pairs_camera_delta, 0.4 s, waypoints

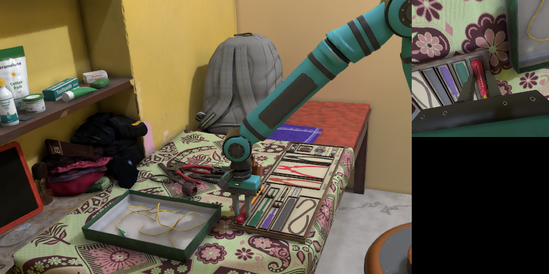R 113 229 1297, 9 93 36, -89 -9 44, 26. Base. Camera 725, -8 -93 -36

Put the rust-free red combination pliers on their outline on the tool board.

position x=-13 y=-57 z=-4 rotation rx=-0.7 ry=-4.4 rz=-2.3 | base forward=+0 left=+0 turn_left=+0.0
